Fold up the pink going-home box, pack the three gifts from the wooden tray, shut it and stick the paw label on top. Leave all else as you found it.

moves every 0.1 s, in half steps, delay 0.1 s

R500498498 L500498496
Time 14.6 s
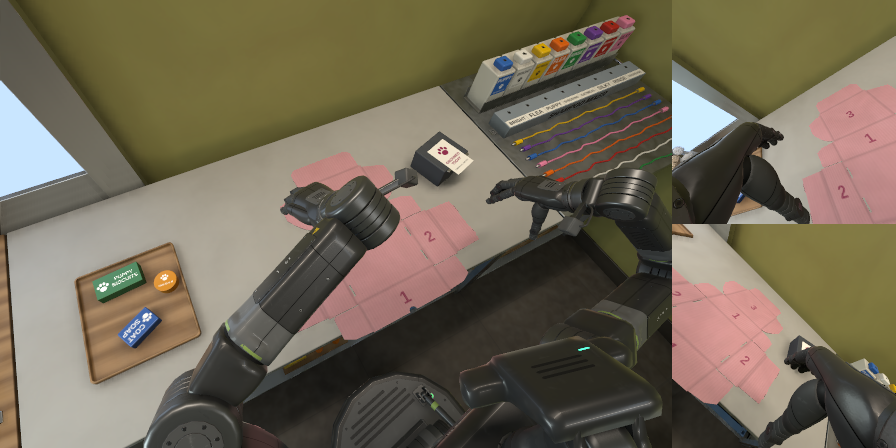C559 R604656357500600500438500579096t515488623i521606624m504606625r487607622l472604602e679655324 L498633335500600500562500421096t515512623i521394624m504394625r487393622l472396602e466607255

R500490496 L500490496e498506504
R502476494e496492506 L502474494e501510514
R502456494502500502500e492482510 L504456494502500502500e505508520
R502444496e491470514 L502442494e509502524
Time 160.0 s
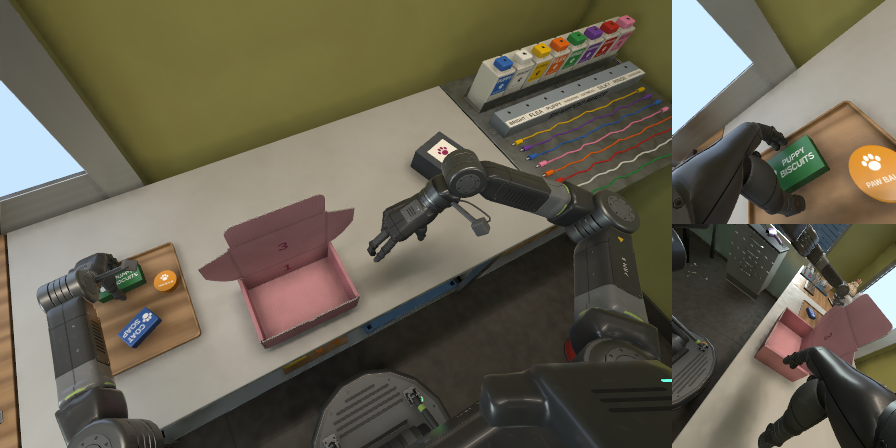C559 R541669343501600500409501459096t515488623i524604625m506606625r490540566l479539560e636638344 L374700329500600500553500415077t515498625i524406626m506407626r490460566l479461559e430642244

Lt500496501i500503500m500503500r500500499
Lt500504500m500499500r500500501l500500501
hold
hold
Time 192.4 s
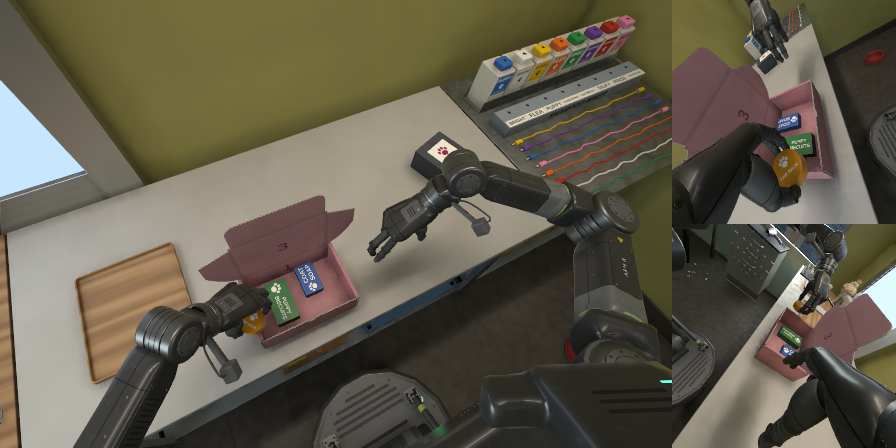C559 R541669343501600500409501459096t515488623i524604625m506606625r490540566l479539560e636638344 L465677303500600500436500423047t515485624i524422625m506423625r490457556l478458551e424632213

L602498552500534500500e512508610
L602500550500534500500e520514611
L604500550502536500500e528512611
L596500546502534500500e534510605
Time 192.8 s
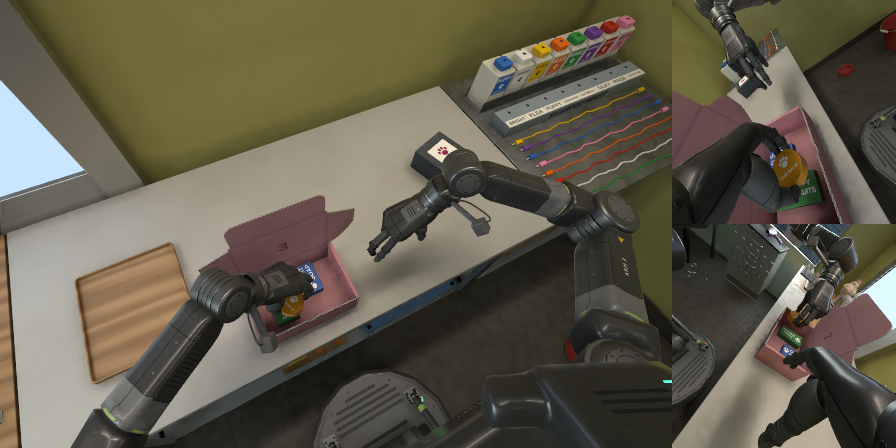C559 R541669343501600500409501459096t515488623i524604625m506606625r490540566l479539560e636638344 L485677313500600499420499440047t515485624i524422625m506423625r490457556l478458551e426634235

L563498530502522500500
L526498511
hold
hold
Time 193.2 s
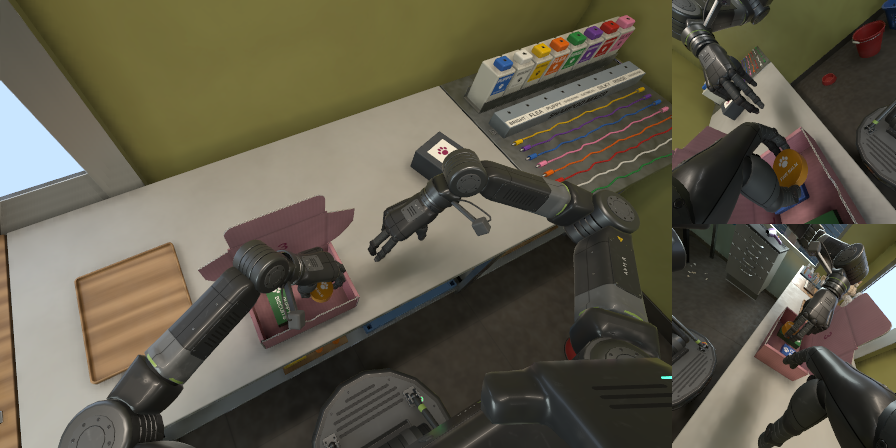C559 R542669343501600500409500459096t515488623i524604625m506606625r490540566l479539560e636638344 L499677320499600500411499454047t515485624i524422625m506423625r490457556l478458551e431635249

hold
hold
hold
L500500500
hold
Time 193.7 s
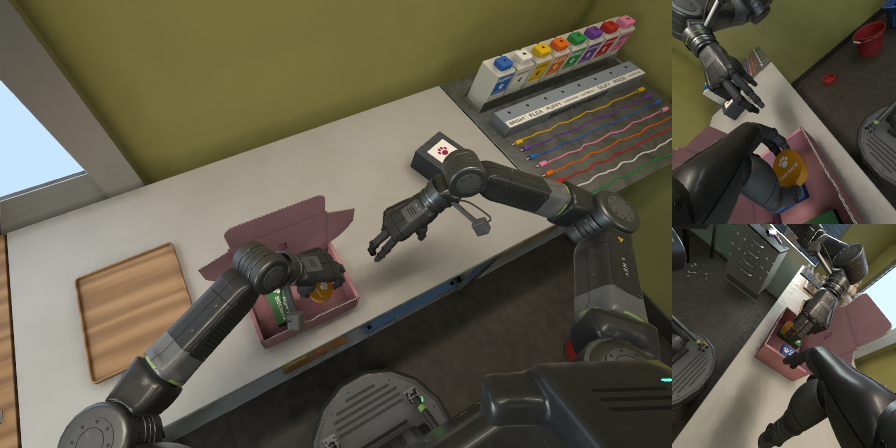C559 R542669343501600500409501459096t515488623i524604625m506606625r490540566l479539560e636638344 L498677320499600500411500454047t515485624i524422625m506423625r490457556l478458551e431635249

hold
hold
L500526498
L500556498
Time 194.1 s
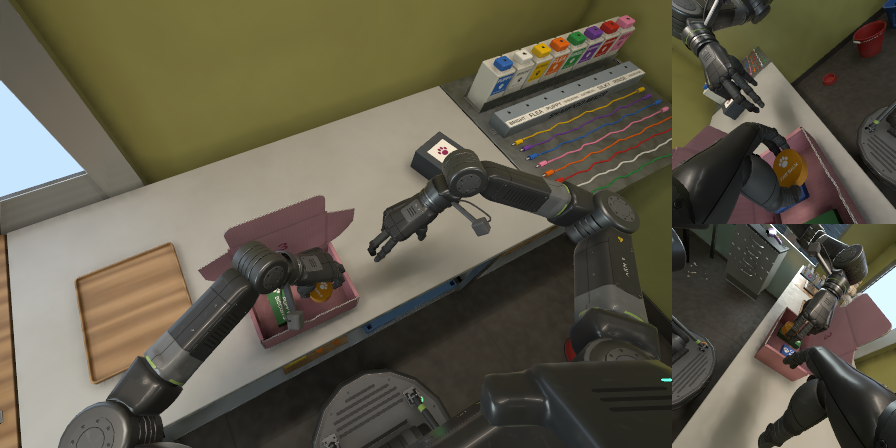C559 R542669343501600500409501459096t515488623i524604625m506606625r490540566l479539560e636638344 L498678320500600500411500454047t515485624i524422625m506423625r490457556l478458551e431635249

L500576496
L500574496
L500570498
L500564498500500500500e506526498
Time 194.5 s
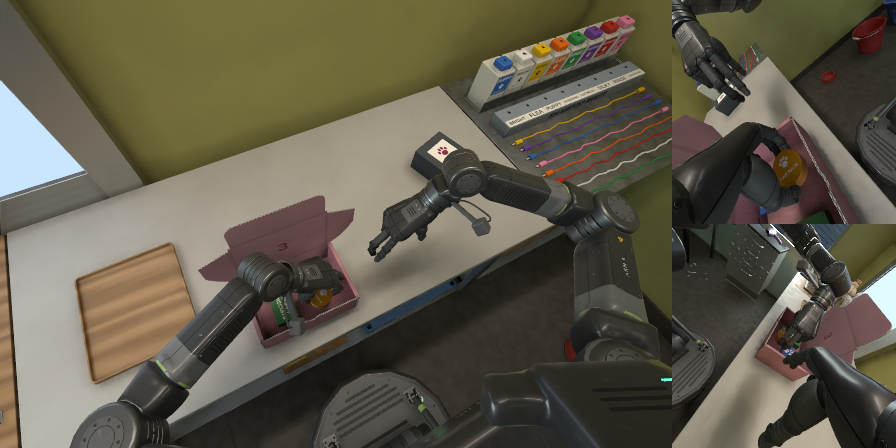C559 R542669343501600500409501459096t515488623i524604625m506606625r490540566l479539560e636638344 L498692320500600500411500454047t515485624i524422625m506423625r490457556l478458551e432643248

L502550498e506518500
L502532498
L502516498
hold
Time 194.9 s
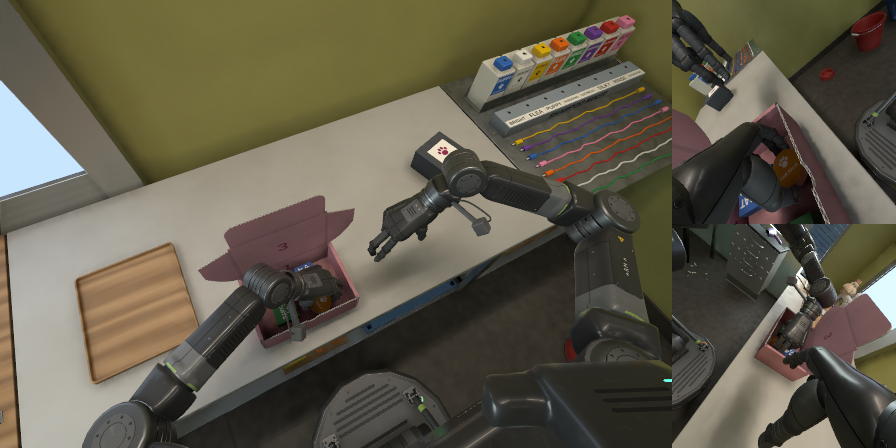C559 R542669343501600500409501459096t515488623i524604625m506606625r490540566l479539560e636637344 L498701320500600500411500454047t515485624i524422625m506423625r490457556l478458551e433646248

hold
Lt501490499i499505500m500505499
Lt500497500i500502500m500502500
Lt500501500i500499500m500499500
Lt500501500i500499500
Lt500501500i500498500m500498500
Lt500502500i500498500m500497500
Lt500505500i500495500m500493500r500501501l500501501
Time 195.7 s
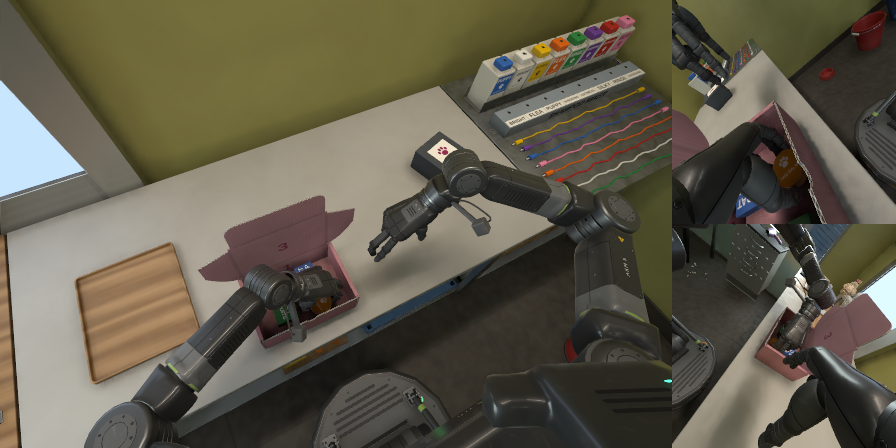C559 R542669343501600500409501459096t515488623i524604625m506606625r490540566l479539560e636638344 L498702320500600500411500454051t515488624i524421625m506422625r490457556l478458551e433646248

Lt500504500r500501502
Lt500502500r500502506l500501504
Li499498500r500501504
L500492498r500501506l501501506
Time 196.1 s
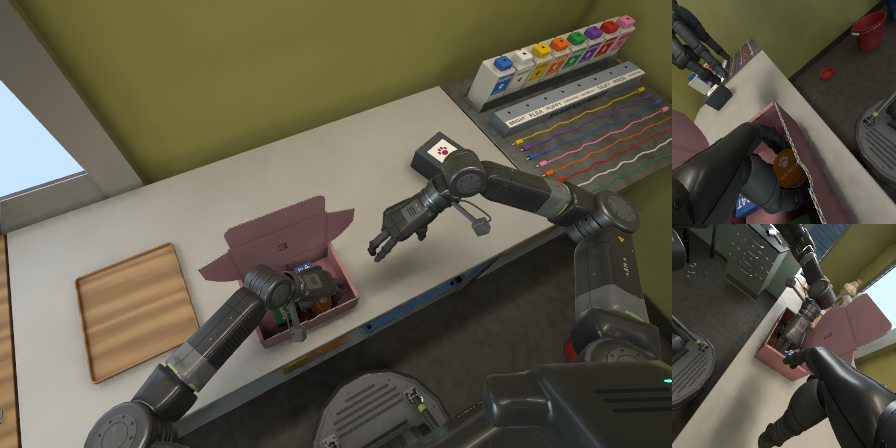C559 R542669343501600500409501459096t515488623i524604625m506606625r490540566l479539560e636638344 L498702320500600500411500454061t515491624i524416625m506415625r490458558l478459552e433646248

L500460498r500501505
L500422498l501501504
L500398498
L496396496r500500501e490452502
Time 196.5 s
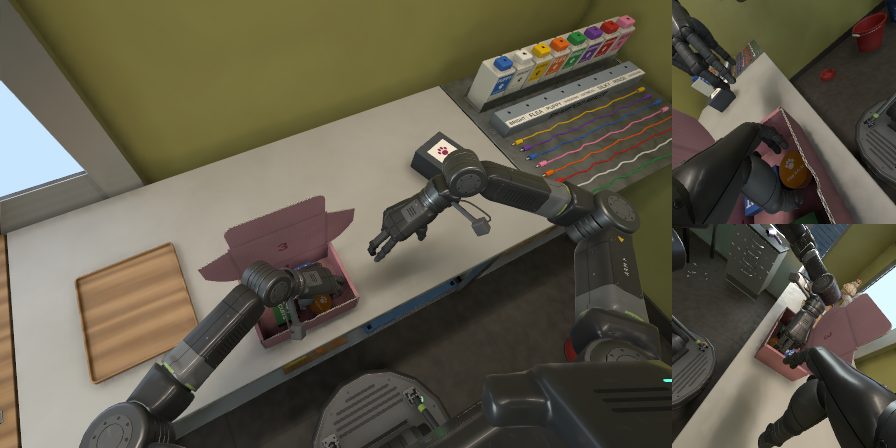C559 R541669343501600500409501459096t515488623i524604625m506606625r490540566l479539560e636638344 L498695320500600500411500454061t515491624i523415625m506415625r490460565l479461558e432643248

L474406489e485454485
L447418478e479460461
L419438465e476472439
L400452458500498500500e475480425
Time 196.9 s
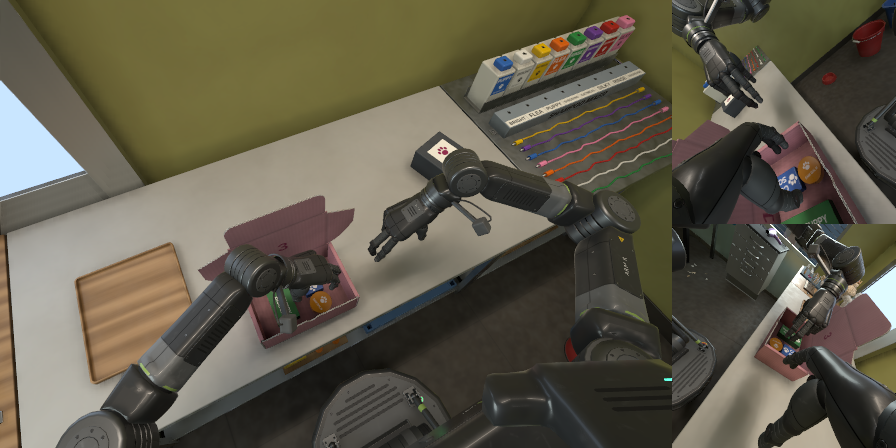C559 R542669343501600500409500459096t515488623i524604625m506606625r490540566l479539560e636637344 L494677318500600500411500454061t515491624i523415625m506415625r490460566l479461559e429635245

L392460456e479486423
L392462454e483484425
L400462446
L411464431498498500500
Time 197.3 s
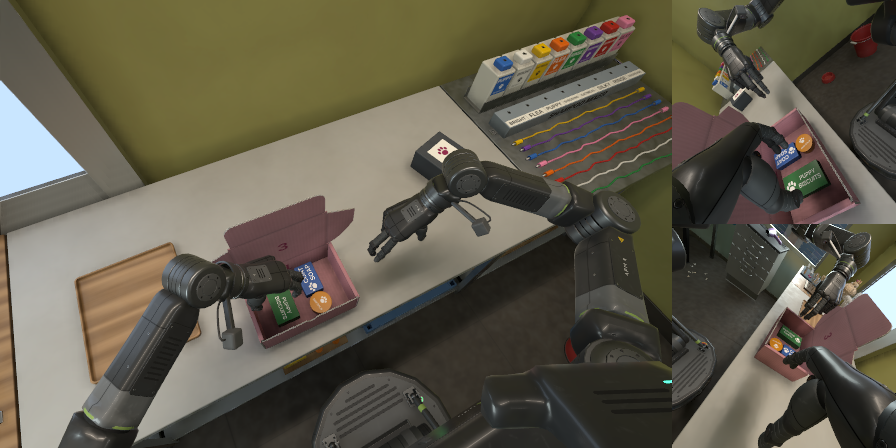C559 R541669343501600500409501459096t515488623i524604625m506606625r490540566l479539560e636638344 L473668310500600500412500453061t515491624i523415625m506415625r490460566l479461559e425631230

L431466411
L454472396500498500500
L474478385
L487482380
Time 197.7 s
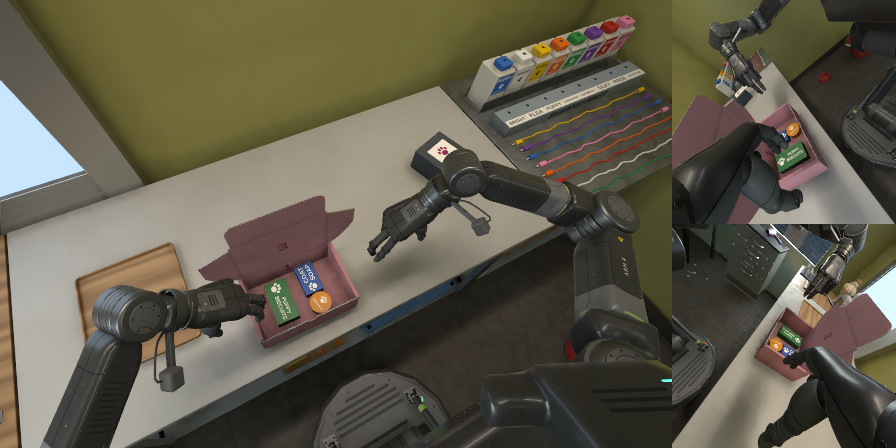C559 R541669343501600500409501459096t515488623i524604625m506606625r490540566l479539560e636638344 L458661291500600501413500452061t515491624i523415625m506415625r490460566l479461559e425628205

L493484376498498500500
L496484384
L497490426
L501494470
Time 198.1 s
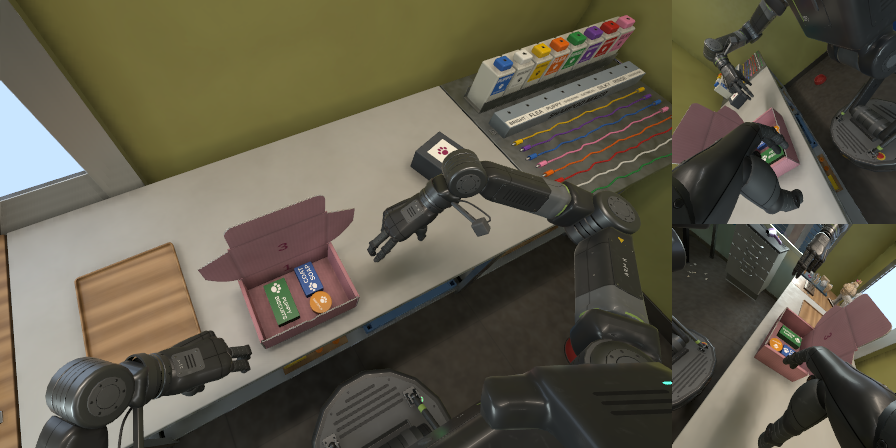C559 R541669343501600500409501459096t515488623i524604625m506606625r490540566l479539560e636638344 L457659270500600501413500451061t515491624i523415625m506415625r490460566l479461559e430625186

hold
hold
hold
hold
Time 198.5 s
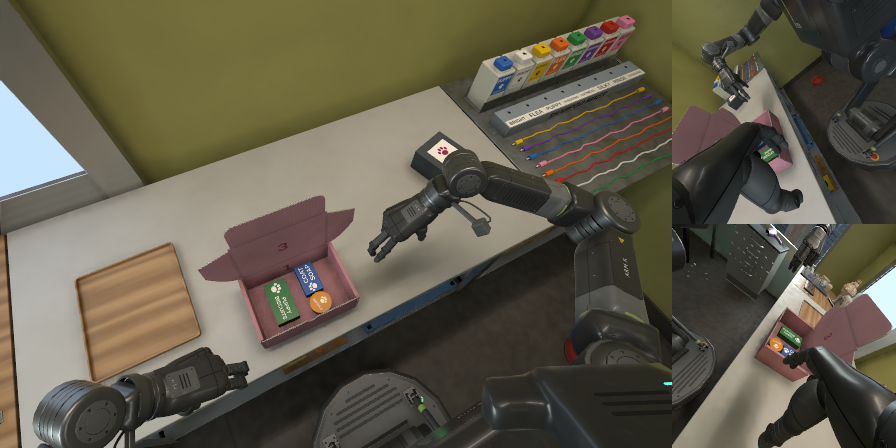C559 R541669343501600500409501459096t515488623i524604625m506606625r490540566l479539560e636638344 L457658267500600500413500451061t515491624i523415625m506415625r490460566l479461559e431624183

R490488498500508512500
R478478497501516526500
R472470495501520534500
R472470495501520534500
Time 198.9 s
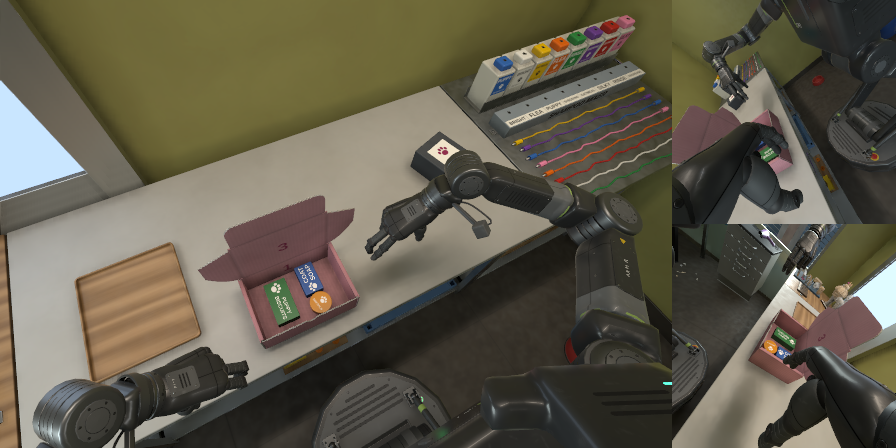C559 R539667342493600500407494463096t515488623i524604625m506606625r490540566l479539560e638638343 L456658267500600500413500451061t515491624i523415625m506415625r490460566l479461559e431624183

R470472497501522534500
R470474497501522534500
R470472495501520534500
R470472495501520534500
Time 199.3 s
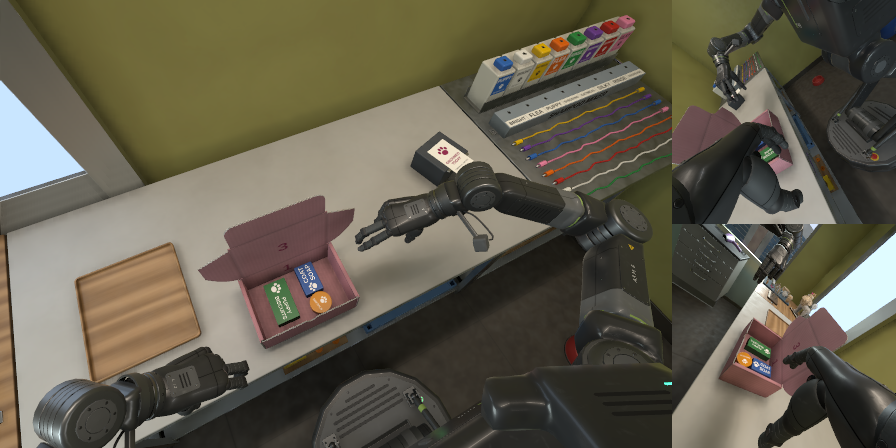C559 R532661342471596504407473477096t515488623i524604625m506606625r490540566l479539560e643640340 L457658267500600500413500451061t515491624i523415625m506415625r490460566l479461559e431624183

R470472495501520534500
R470474495501520534500
R470474495501520536500
R470474495501522536500
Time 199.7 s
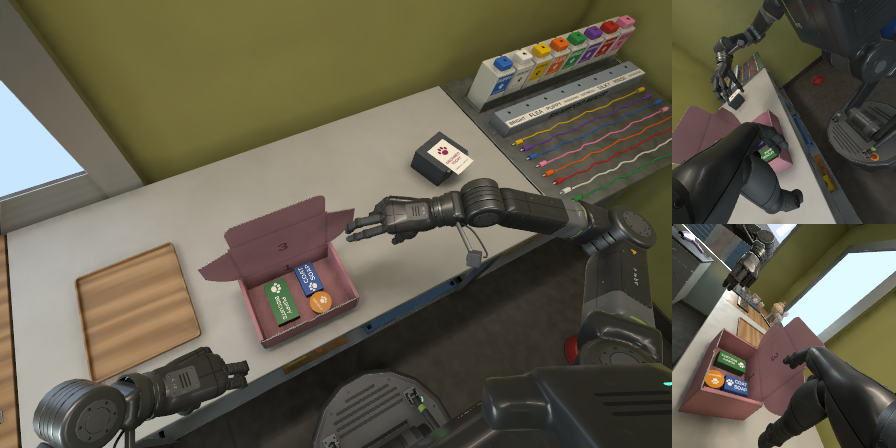C559 R525655341451587510413452489096t515488623i524604625m506606625r490540566l479539560e645643338 L457658267500600500413500451061t515491624i523415625m506415625r490460566l479461559e431624183

R468474493501520534500
R468474493501520534500
R466474493501520534500
R468476495501522534500
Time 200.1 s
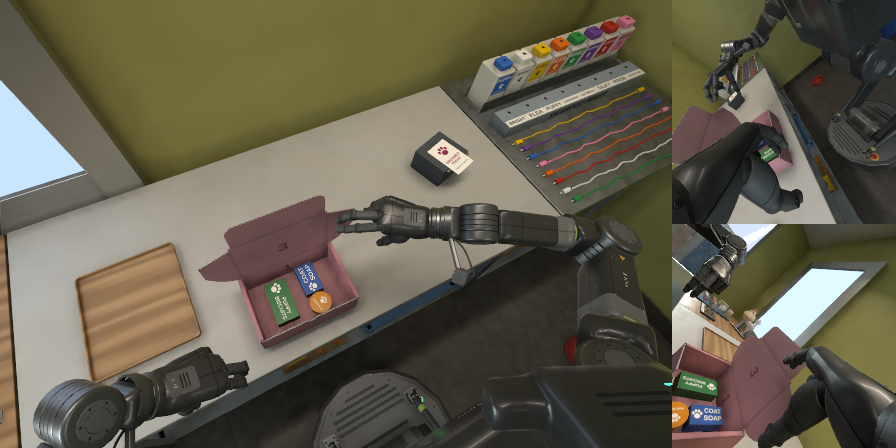C559 R517649340432571519428431501096t515488623i524604625m506606625r490540566l479539560e641656336 L457658266500600500413500451061t515491624i523415625m506415625r490460566l479461559e431624183

R468474495501522534500
R468474497501522534500
R468474495501522534500
R466476495501522534500
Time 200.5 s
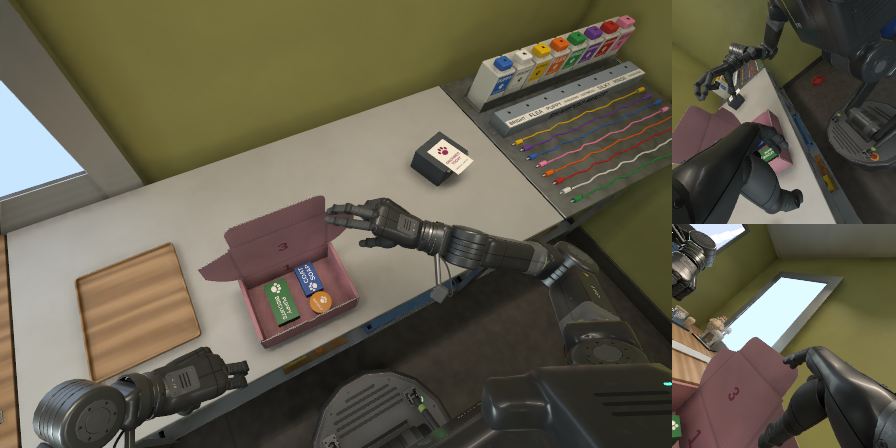C559 R511644339422557528443418509096t515488623i524604625m506606625r490540566l479539560e632672331 L457658266500600500413500451061t515491624i523415625m506415625r490460566l479461559e431624183

R466476495503522534500
R468476497503520532500
R480484499501514522500
hold
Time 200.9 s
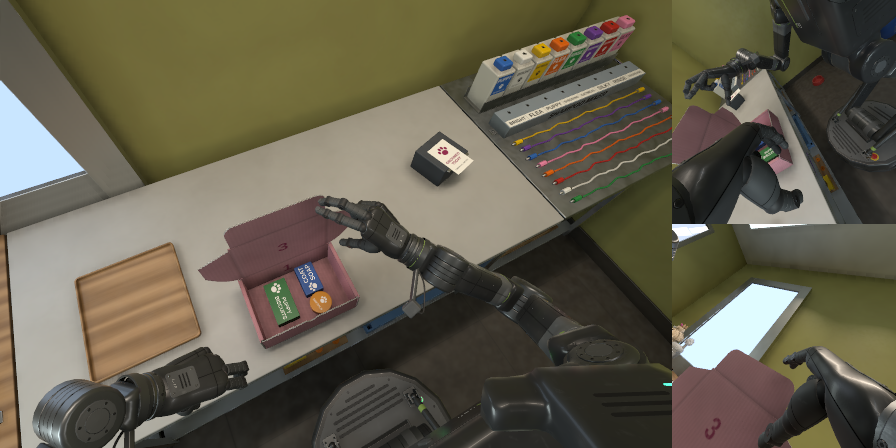C559 R504639338416538540465407514096t515488623i524604625m506606625r490540566l479539560e615692317 L456658266500600500413500451061t515491624i523415625m506415625r490460566l479461559e431624183

hold
hold
hold
R476504507 L495494516502504498500t500503500i500497500m500497500
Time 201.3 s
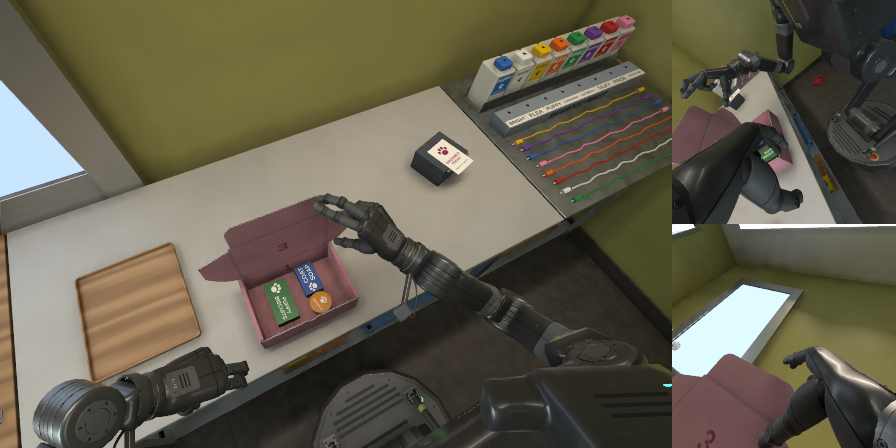C559 R503638338416534542469406516096t515488623i524604625m506606625r490540566l479539560e612694313 L457658266500600500413500451061t515491624i523415625m506415625r490460566l479461559e431624183

R450508514 L487488533504510494500t500508500i500492500m500492500
R433512521502502500500e442500502 L484484545506512492500t500512500i500488500m500488500
R433514523e442500500 L484484547506514494500
R437512522 L486482547506514494500
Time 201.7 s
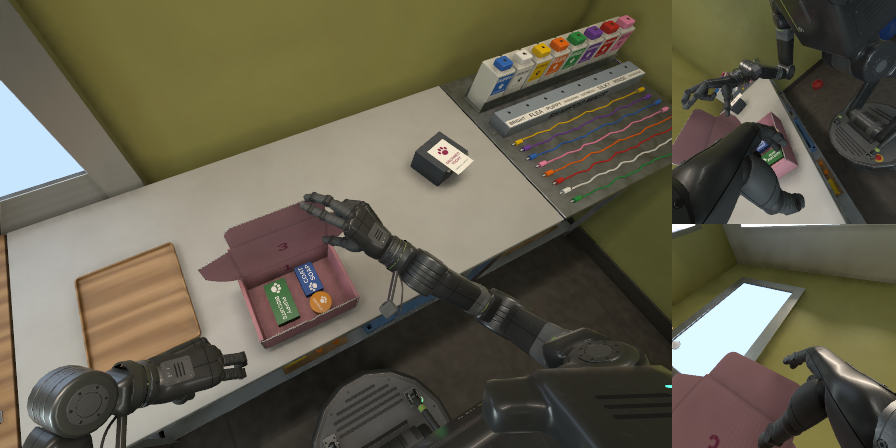C559 R495640340416534542469406515096t515488623i524604625m506606625r490540566l479539560e604695313 L455657271503600502411504455077t515499625i524407626m507407625r490460566l479461559e429625188

R443512518 L486482545506514494500
R464516507 L486482545508512494500e488500548
R490524494 L486484543508512494500e490498548
R509522484 L486482543506512494500e492500546
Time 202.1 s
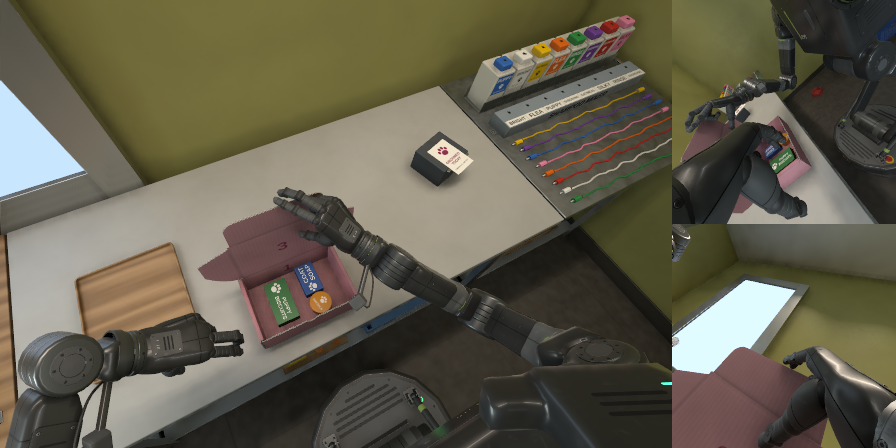C559 R483643344416534543469406515096t515488623i524604625m506606625r490540566l479539560e595695312 L451654280508599506407510464086t515504624i524402625m507403625r490460566l479461559e426627199

R515516479 L488482542506514494500e492504552
R515514475 L486484543506514494500e494502552
R515518473i500496502 L486486545506514494500
R517520471i499493503 L486482545506512492500
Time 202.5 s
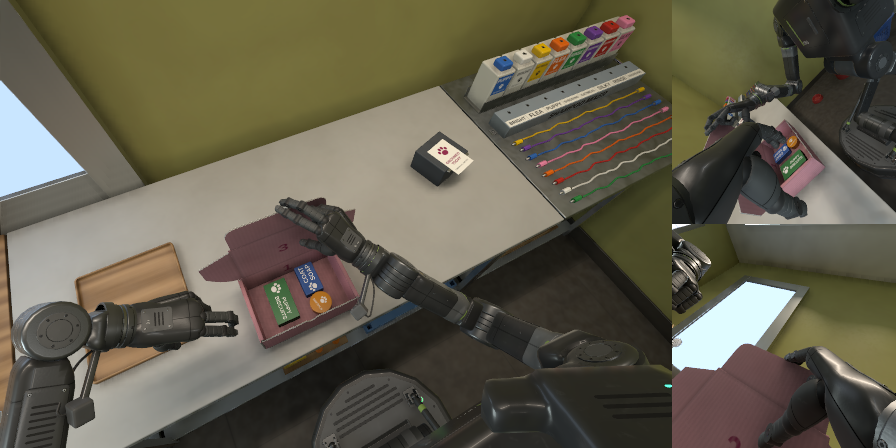C559 R485646340416533543470406515096t515488623i524611622m506606625r490540566l479539560e597698308 L448651289514599509405516473086t515504624i524402625m507403625r490460566l479461559e424627209

R519524469i499491504 L486484545506512492500
R519532467i499488505 L484482545506512494500
R519540469i499485506 L484482545506514494500
R525550479496502492500i498481507 L486482547506514494500
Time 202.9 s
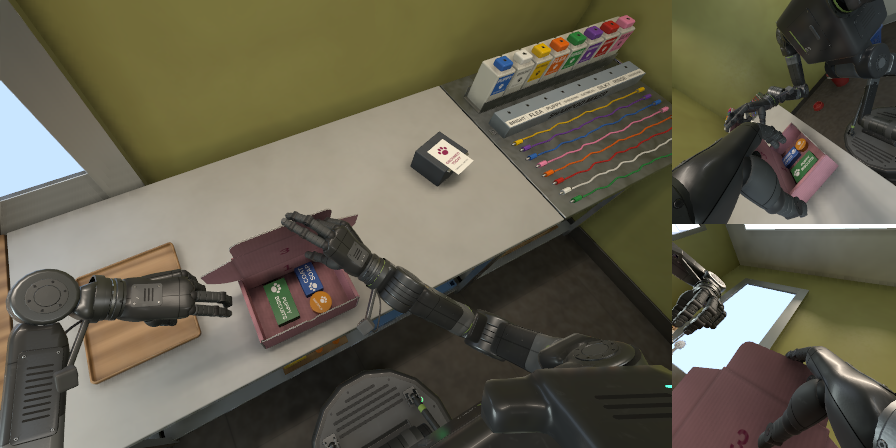C559 R488648333416532543471405514096t515487623i525616620m506608625r490540566l479539560e600701301 L445648297520597511404522482086t515504624i524402625m507403625r490460566l479461559e424627220

R528560491492502488500i498478508 L486486547506512494500
R526564499489502480500i496474509m499495501 L484486549506512494500
R520558499485502477500i495472509m499495501 L484484549506512494500
R518542493485502473500i496481505m500499500 L484482547506514494500
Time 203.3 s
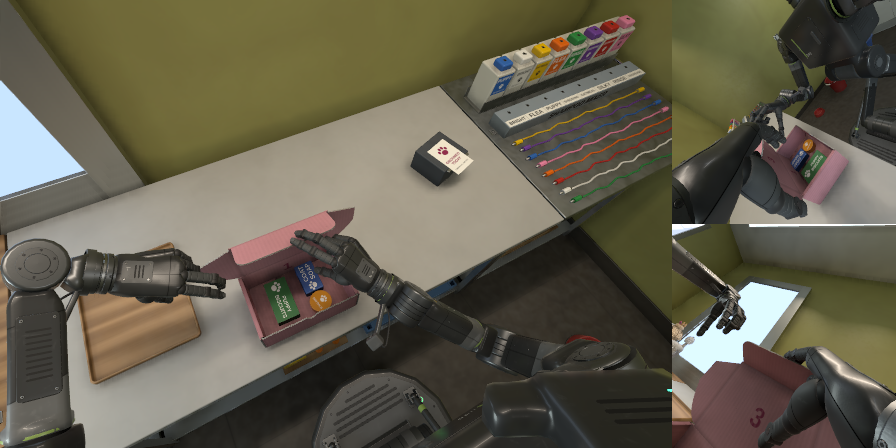C559 R493656329417537542467407516096t515487623i525607624m506607625r490540566l479539560e607703295 L442645306526596513404527491086t515504624i524402625m507403625r490460566l479461559e425627232

R514538493485500471500i498488503 L484482543508514494500
R508534502485500469500i498492502m500501500 L484484543508512494500
R506526510483500469500i499496501e494476558 L488484542506512494500
R506484506487502478500i499499500e476474559 L499490530e520480547
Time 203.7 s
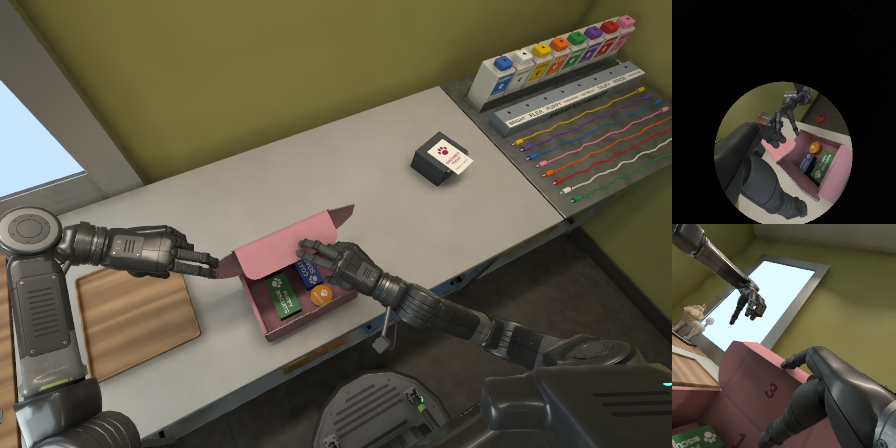C559 R496664328426555538451417525096t515488623i523595627m506606625r490540566l479539560e610701301 L438641315532594516405532502086t515504624i524402625m507403625r490460566l479461559e429625246

R508440498494500490500i499502499 L511496516
R510416494500494496500i500504499 L514500505
R512424496504486494500i500507498 L514500503
R512444506506478490500i501509498 L516498505
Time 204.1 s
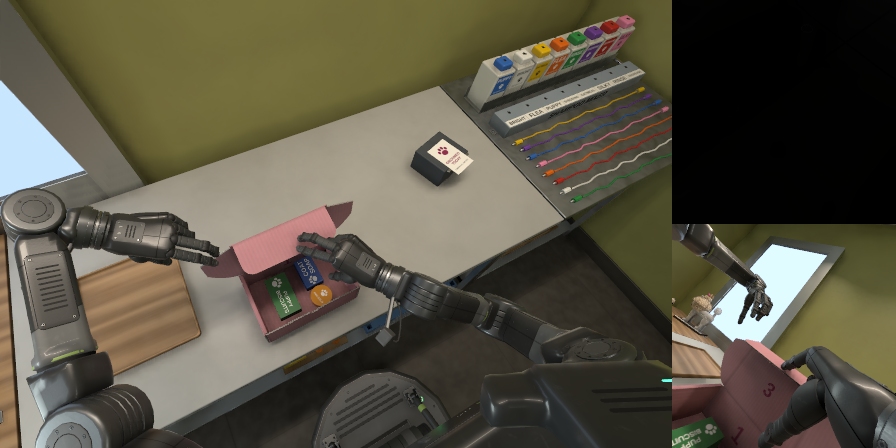C559 R497657328432564535442423528096t515488623i522594628m506606625r490540566l479539560e604695312 L439641319534593515406533505086t515504624i523402625m507403625r490460566l479461559e432623252

R512462512508468488500i501509497 L518498507
R513472516507464486500 L518500507
R515474515507462486500 L516500505
R513474516507462486500 L516500503
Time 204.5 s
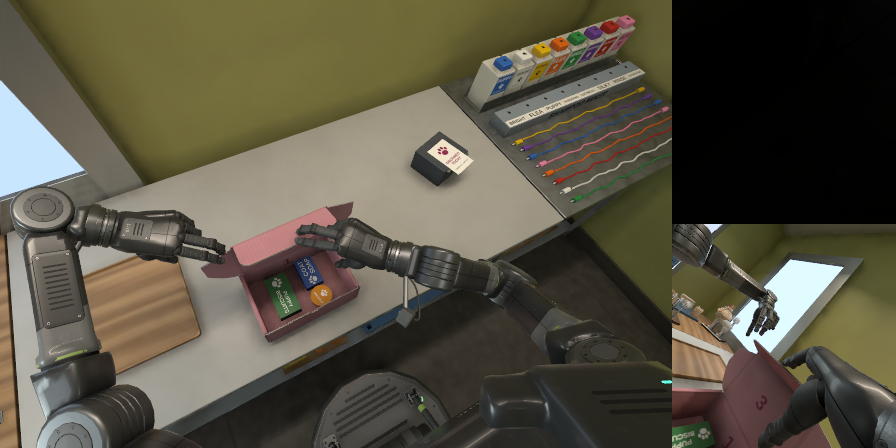C559 R499649330432569525432428513096t515488623i523601626m506606625r490540566l479539560e609682328 L442641321534593515406533505086t515504624i523402625m507403625r490460566l479461559e432624252

R513476518507462486500 L514500503
R511478520507462486500 L516500505
R511480520505462486500 L516500505
R509484522505462486500 L516500505
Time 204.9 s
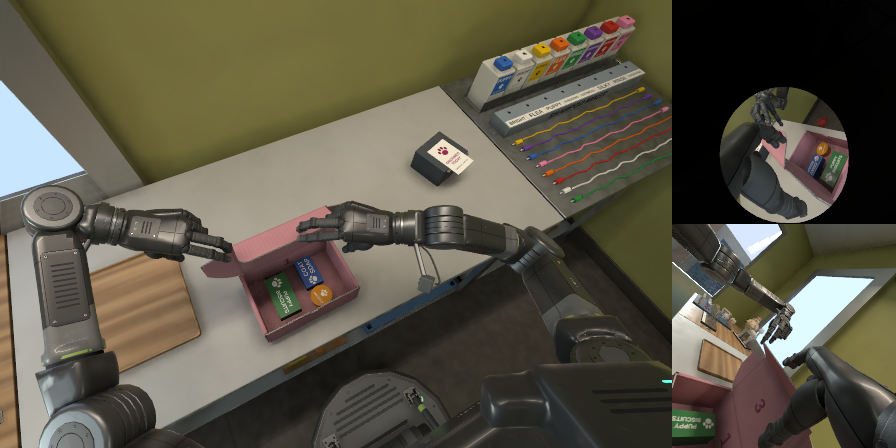C559 R501645333434574513425435491096t515488623i523601626m506606625r490540566l479539560e617665340 L444642322534593515406533505086t515504624i523402625m507403625r490460566l479461559e432625252

R507486524505462486500 L514500505
R505490524507462486500 L516498505
R503490524508462488500 L516500505
R503494526507460486500 L516500505
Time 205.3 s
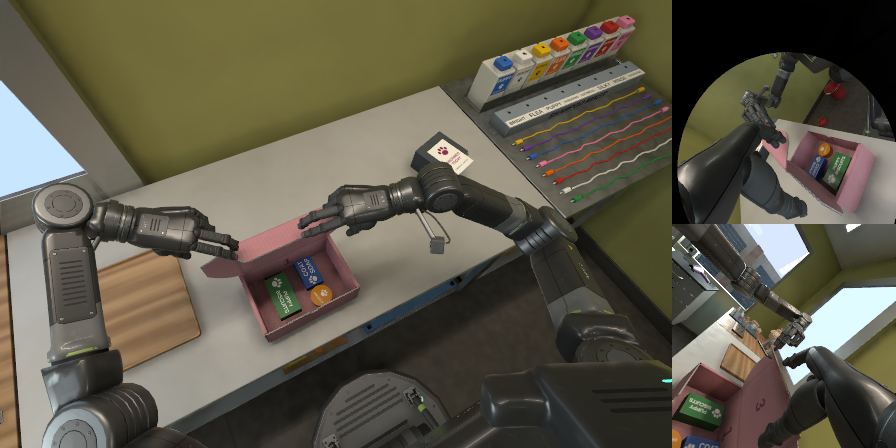C559 R502643338441580500423444469096t515488623i523601626m506606625r490540566l479539560e617654345 L447642323534593515406533505086t515504624i524402625m507403625r490460566l479461559e432625252

R501496528507462486500 L514500505
R501496528509462486500 L514498505
R501496528509462486500 L516500503
R501496528509462486500 L516500503
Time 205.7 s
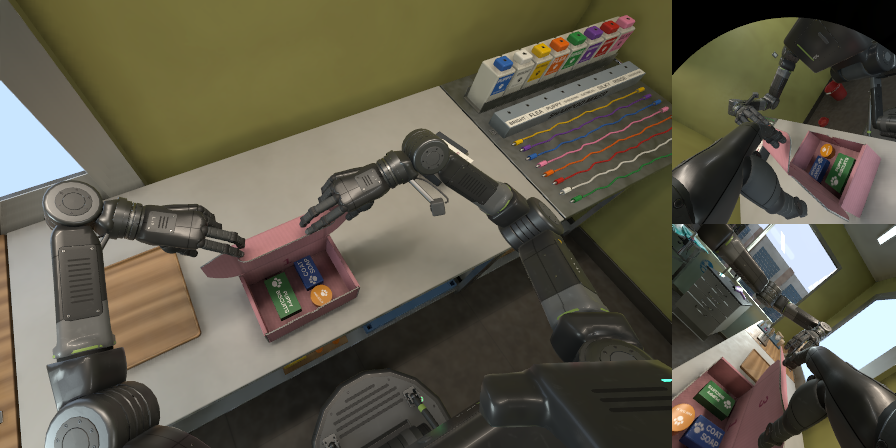C559 R502643343450586490430453447096t515488623i523601626m506606625r490540566l479539560e607650348 L449642325534593515406533505086t515504624i524402625m507403625r490460566l479461559e432626253

R501498528507462486500 L514500503
R501498528507462486500 L514498505
R501498526507466486500 L514500505
R503496516506478490500 L512498504
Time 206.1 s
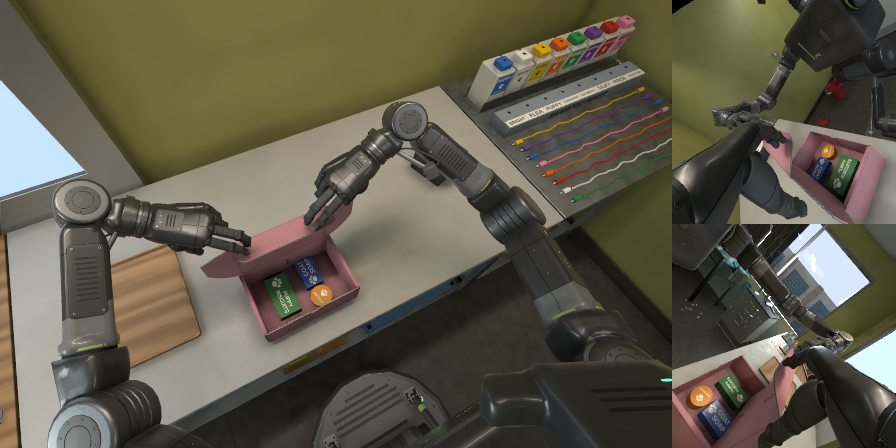C559 R502643349462591483442462427096t515488623i523601626m506606625r490540566l479539560e594642349 L452643326534593515406533505086t515504624i523402625m507403625r490460566l479461559e432626253

hold
L504496498
hold
hold
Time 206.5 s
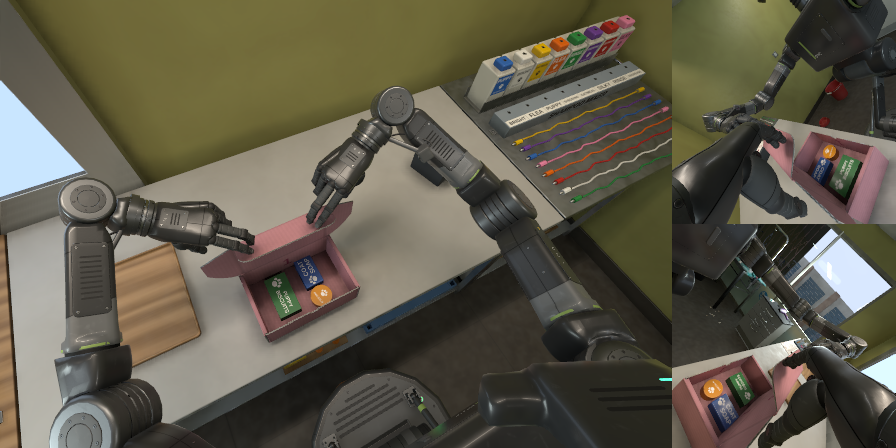C559 R503642351468593482448467421096t515488623i523601626m506606625r490540566l479539560e589638349 L453643326534593515406533505086t515504624i524402625m507403625r490460566l479461559e433627254

hold
hold
L504498498
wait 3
R499512516500496500500t500505502i501498500m500495500 L504514508502496500500e500502500
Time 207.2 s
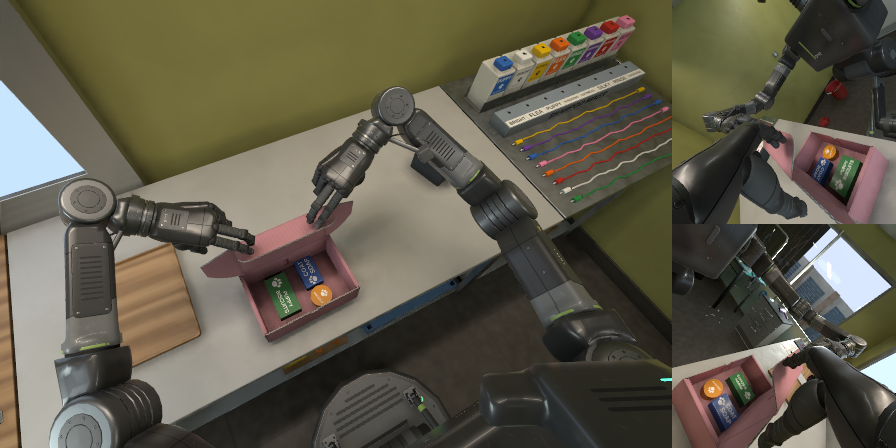C559 R503643351468593482448467421096t515488623i523601626m506606625r490540566l479539560e589638349 L453643326534593515406533505086t515504624i524402625m507403625r490460566l479461559e433627254

R495526530500490502500i501498500 L505528516502492500500e500508500
R493536528i501500499m500495500 L505538514
R497538516t500505500i500503498m500495500 L502538508500496500500
R500538506502498500500i500504498 L504536502i500501500
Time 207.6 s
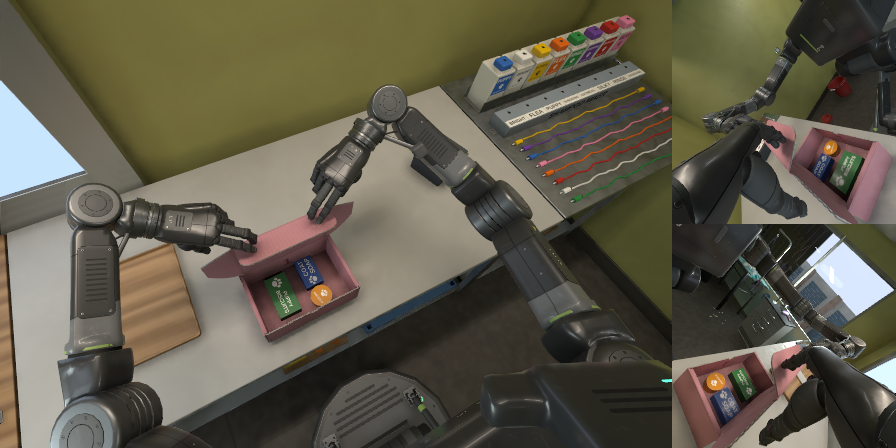C559 R501647355468593480452466419091t515492624i523596627m506601625r490540566l479539560e586638348 L453647329533593517406533502087t515504624i523401625m507403625r490460566l479461559e432628253

R504536500502500500500i500505498e506514500 L504532498i500502500
R506526494502512498500t500505501i500503499m500497500l500500499 L506522494500486504500
R508514490504528496500t500513502i500498500m500493500r500500497l500500497 L510512492500472506500
R505508484506536496500t500515502i500497501m500491501l501500497 L514506487498464508500
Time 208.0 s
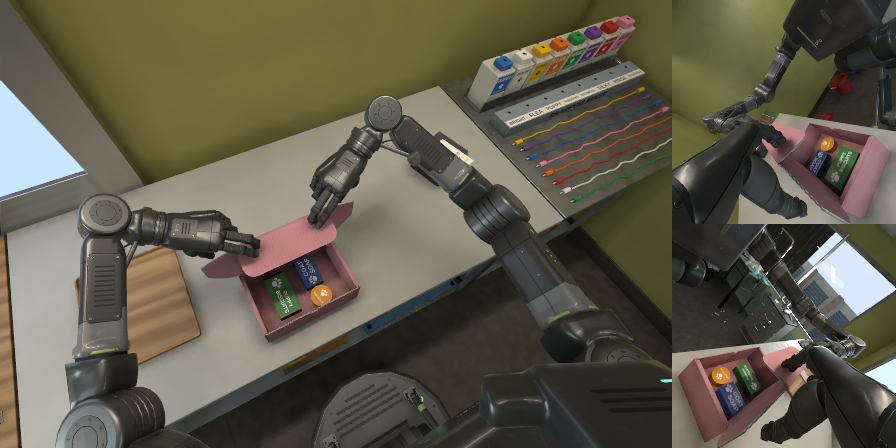C559 R502654356467593482448467421084t515498625i523596627m506599625r490540566l479539559e590642348 L454654329532593519406533496087t515504624i523403625m507401625r490460566l479461559e430632248

R503506480506540496500t500510501i500499500r500500497 L518504487498462506500m499502501e475498431
R501506478506542498500t501501500i501504499m500495501r500500497l501501498 L520502489502460506500m499503501e477494429
R499506476508542500500t502498500m500498501l501500498 L522502489506458506500e481498427
R495506474508542502500t503497500i500503499r500500497l500500498 L524500491508458506500
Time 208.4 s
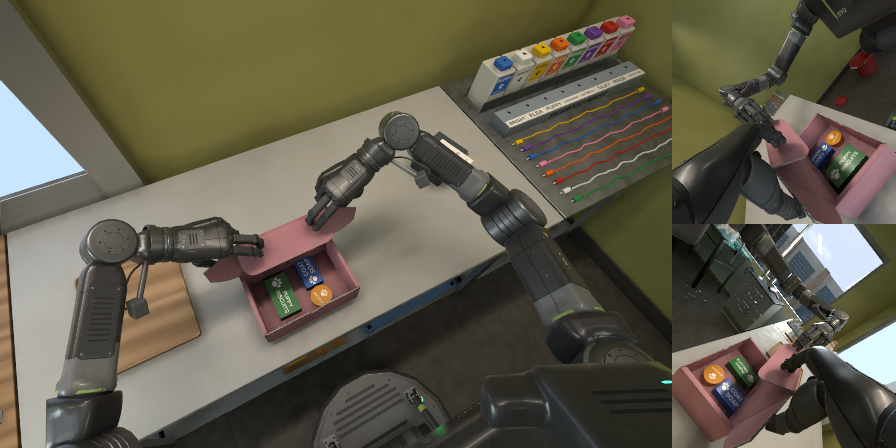C559 R502654353465594493431470434073t512506626i523594628m507595625r490540562l479540556e598646349 L456654327524594525408530476088t513505624i523403625m507402625r490460566l479461559e427632238

R493504474508540504500t504497500i500502499r500501498l500500498 L528500491510460504500t504498501
R491504474506536506500t504497500i500502499l500501499 L530500495510464502500t504497501
R489502476506532508500t504498500i500502499m498501500r499501500l500501501 L530498497510470502500t505497501m498500500
R487502476506528508500t505498500r500500502l500500502 L528498501510474500500m498499500
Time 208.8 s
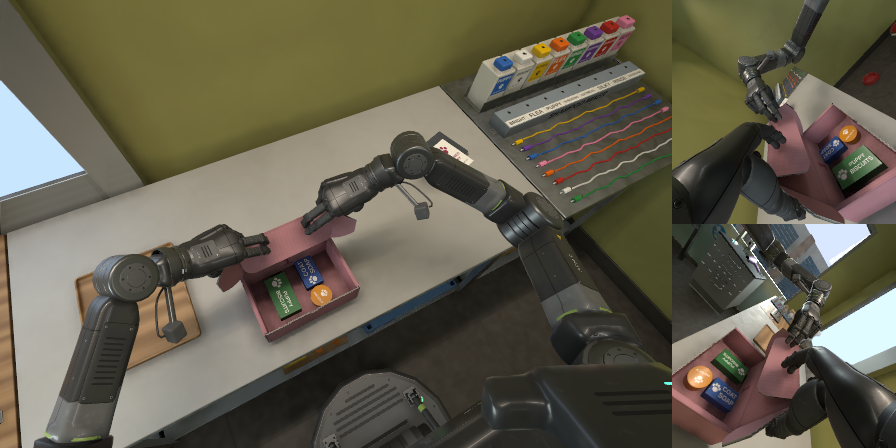C559 R501654348462592509417470453080t510500625i524598626m508593625r490541559l479540554e608647348 L461654326512592537417530453087t512506624i523403625m507404626r490460566l479461559e424632224

R485500477506524510500i500501500r500500503l500499502 L528498503510478500500t506496501
R479498475506520510500t505500500i500501500l500499502 L530498505512480500500m499498500
R477498477504516510500m499503501r500500502e494502500 L530496507512482500500t506496501
R483498483502510506500l500500502 L518494507510480490500m500498500
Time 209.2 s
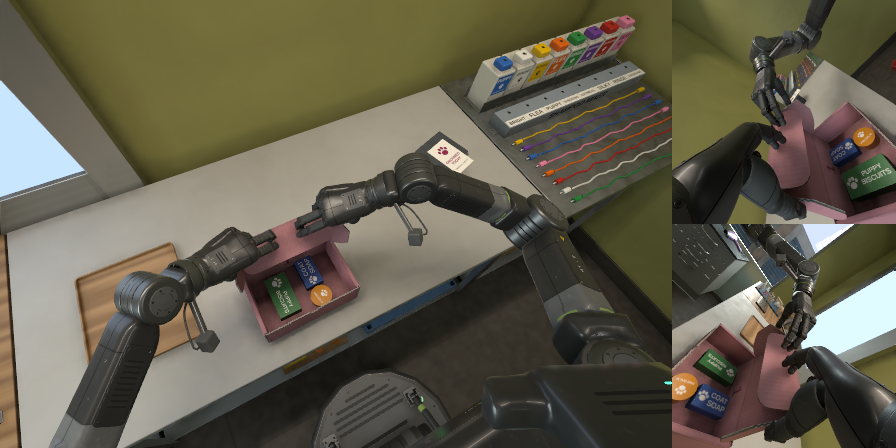C559 R498654345459589518413467463084t510497624i524599626m507593625r490541562l478539556e609648348 L465654327507589544423533445087t514505624i523403625m505404625r490460566l479461559e424632220

R492500490t504502501r500500502 L502492506509478480500t505496501
L490490504509474474500t504495501
L488490502509472474500m501500500
Rt503505501m500499500 L488492504505472478500
